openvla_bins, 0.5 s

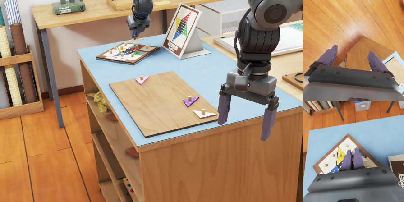R -80 -312 1991, -22 45 87, 91 -21 34, 10. L 205 55 948, -6 91 42, -79 -29 53, 94. Base. Camera 653, -7 -90 -43

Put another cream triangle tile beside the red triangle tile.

128 131 146 129 142 133 1 128 128 128 128 128 128 255 128 128 128
